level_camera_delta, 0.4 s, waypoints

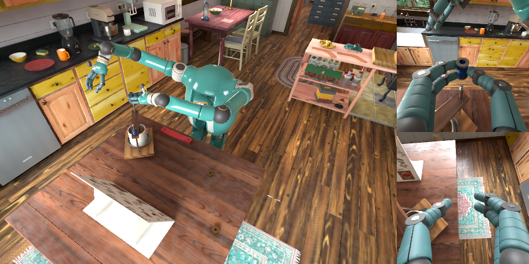R -561 648 1049, -34 75 -57, -86 0 52, 40, tips 0 -29 146, 12 28 147, -12 28 147. L -348 683 1038, -81 25 53, 54 -1 84, 13, tips 0 15 145, 12 -17 146, -12 -15 146. Base. Camera 1898, 2 67 74, 100 -3 0

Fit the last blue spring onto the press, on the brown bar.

R500500500500500500501t500500500i500500500m500500500 L502530501492500492487t500469482i500526487m500525487 B500500500
